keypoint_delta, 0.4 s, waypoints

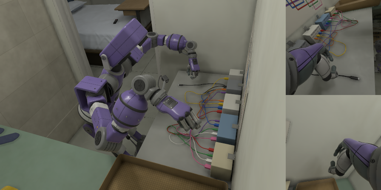R 84 568 504, 40 89 -23, 55 -43 -72, 10, tips 17 29 107, 18 65 108, 7 43 74, -10 41 66. L 203 921 1301, -25 97 7, -33 -15 93, 9, tips 17 -30 107, 18 -65 108, 7 -44 74, -10 -40 66. Base. Camera 1015, -9 62 78, 99 15 0

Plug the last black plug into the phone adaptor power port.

R500500500498502503503498497t500499500i500501500m500500500r500500499 L481528531496499494473492500t500500500i500501500m500500500r500500500
